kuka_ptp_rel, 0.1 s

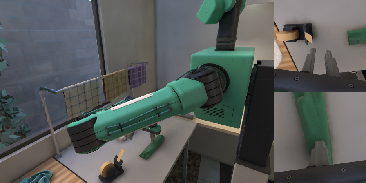R joints 46 16 -86 100 47 -89 -8, 414 23 50, 0 -1 -100, 100 2 0, 0. L joints 70 51 -94 125 62 -89 50, 446 234 190, 6 16 -98, -44 -88 -17, 21. Torso joints 793. Base. Camera -40 773 730, 56 -75 -34, -81 -58 -5

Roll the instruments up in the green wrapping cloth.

R: PTP_REL {A1 -0.07, A2 -0.29, A3 -0.06, A4 -0.36, A5 -0.10, A6 0.10, A7 -0.01}
R: GRIP(2.4)
L: PTP_REL {A1 -0.06, A2 0.21, A3 0.21, A4 -0.02, A5 0.01, A6 -0.36, A7 1.33}
